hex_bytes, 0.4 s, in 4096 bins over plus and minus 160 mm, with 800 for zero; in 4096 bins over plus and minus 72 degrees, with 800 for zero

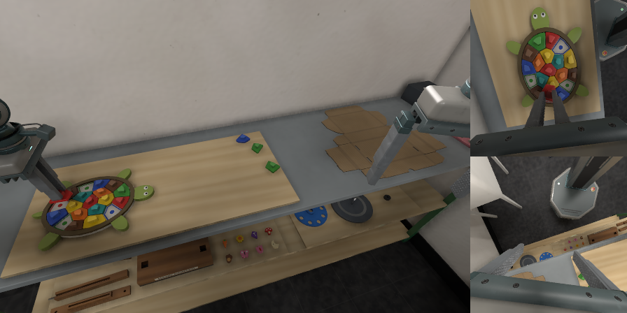R 315 310 248, 0 100 0, -98 0 20, 128. L -473 491 361, 1 100 0, 24 0 -97, 18. Base. Camera 573, 0 71 71, 100 0 0

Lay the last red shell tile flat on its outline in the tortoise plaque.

8008057FF80080080000075F7DB9208008017A3FFF800800800
